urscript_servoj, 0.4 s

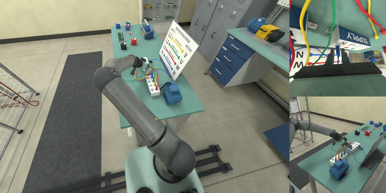R joints -41 62 -55 85 1 25 69, 733 -53 71, 46 -61 -64, 80 60 0, 21. Torso joints 450. Camera 5 134 653, 58 -13 -80, -22 -98 0
servoj([-0.7160, 1.0781, -0.9667, 1.4893, 0.0219, 0.4393, 1.1980])
rq_move(205)
set_torso([0.450])

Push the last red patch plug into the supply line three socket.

servoj([-0.7834, 0.9855, -1.0086, 1.5167, 0.0101, 0.5063, 1.1913])
